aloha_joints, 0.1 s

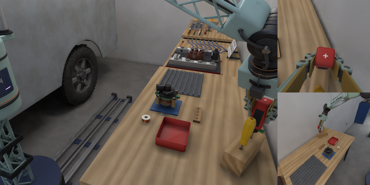R joints 2 75 39 34 56 -81, 1198 121 179, 24 45 -86, 89 -46 0, 41. Torso joints 333. Base. Camera 985 -551 568, -28 83 -49, 94 33 2
[0.030, 1.315, 0.680, 0.589, 0.980, -1.417, 0.23, 0.333, 0.000, 0.000, 0.000]

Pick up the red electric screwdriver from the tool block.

[0.031, 1.281, 0.685, 0.579, 1.004, -1.400, 0.18, 0.333, 0.000, 0.000, 0.000]
